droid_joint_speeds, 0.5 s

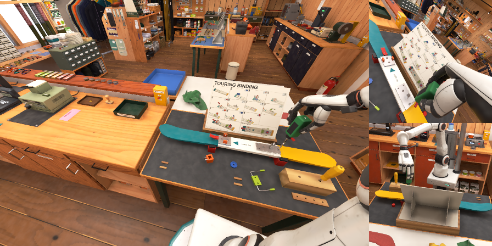R joints 28 8 92 14 76 -96, 600 -151 265, 0 -3 -100, 82 57 -1, 35, tips 28 38 177, 33 96 179, 7 93 177, -15 61 79, -31 59 73. Torso joints 473. Base. Camera 17 185 700, 66 25 -70, 36 -93 0

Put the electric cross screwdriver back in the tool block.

[0.00, 0.00, 0.00, 0.00, 0.00, 0.00, 0.86, 0.007, 0.000, 0.000, 0.000, 0.000, 0.000, 0.002, -0.004, -0.001, 0.000, 0.000, 0.000, 0.000, 0.000, 0.000, -0.001, 0.000, 0.000, 0.000]
